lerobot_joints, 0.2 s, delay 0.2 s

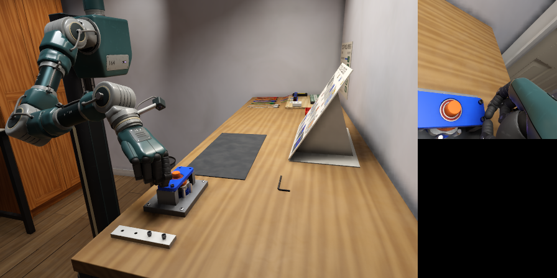R joints 7 41 7 97 23 -69 28, 535 -452 54, 8 -3 -100, 88 -47 9, 0, tips 16 37 106, 19 54 108, 6 45 63, -10 43 56, -22 42 51. Torso joints 713. Base. Camera 832 -896 318, -35 89 -30, 94 35 -6
{"j1.pos": 6.7, "j2.pos": 41.3, "j3.pos": 6.9, "j4.pos": 97.1, "j5.pos": 22.6, "j6.pos": -68.9, "j7.pos": 28.4, "grip.pos": 0, "thumb_x.pos": 16.2, "thumb_y.pos": 37.5, "thumb_z.pos": 106.0, "index_x.pos": 18.8, "index_y.pos": 53.8, "index_z.pos": 108.0, "middle_x.pos": 6.1, "middle_y.pos": 44.9, "middle_z.pos": 63.2, "ring_x.pos": -9.8, "ring_y.pos": 43.4, "ring_z.pos": 55.9, "little_x.pos": -21.9, "little_y.pos": 41.8, "little_z.pos": 50.7, "t1.pos": 712.7, "forward.pos": 0.0, "left.pos": 0.0, "turn_left.pos": 0.0}

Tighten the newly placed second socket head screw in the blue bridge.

{"j1.pos": 5.3, "j2.pos": 39.7, "j3.pos": 7.1, "j4.pos": 99.0, "j5.pos": 17.7, "j6.pos": -67.2, "j7.pos": 31.4, "grip.pos": 0, "thumb_x.pos": 20.2, "thumb_y.pos": 50.9, "thumb_z.pos": 97.1, "index_x.pos": 21.8, "index_y.pos": 40.7, "index_z.pos": 99.0, "middle_x.pos": 6.0, "middle_y.pos": 44.9, "middle_z.pos": 63.2, "ring_x.pos": -9.9, "ring_y.pos": 43.2, "ring_z.pos": 56.1, "little_x.pos": -21.6, "little_y.pos": 41.7, "little_z.pos": 50.7, "t1.pos": 712.5, "forward.pos": 0.0, "left.pos": 0.0, "turn_left.pos": -0.1}
